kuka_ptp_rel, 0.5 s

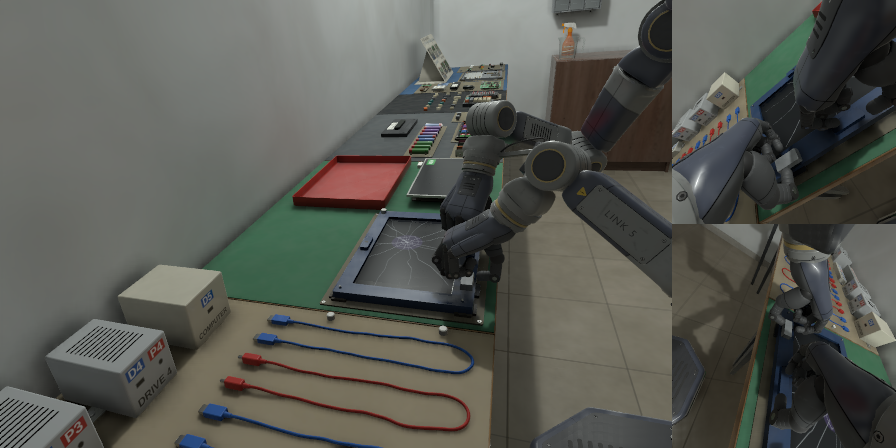R joints 31 31 -67 104 43 -85 -22, 395 -10 24, -3 -10 -99, 33 94 -10, 18, tips 17 24 107, 17 71 108, 6 44 75, -10 40 66, -21 39 60. L joints 74 14 -105 121 -7 -86 34, 398 108 23, 0 0 -100, -100 0 0, 15, tips 17 -25 106, 17 -68 107, 7 -43 74, -10 -40 66, -21 -39 59. Torso joints 550. Base. Camera 355 759 444, 34 -84 -42, -94 -33 -10

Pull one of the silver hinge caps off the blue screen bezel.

R: PTP_REL {A1 -0.97, A2 2.44, A3 0.69, A4 -2.59, A5 5.17, A6 -0.45, A7 -6.57}
R: GRIP(18.7)
L: PTP_REL {A1 1.97, A2 2.22, A3 -3.53, A4 -0.90, A5 0.62, A6 1.77, A7 2.63}
L: GRIP(15.7)
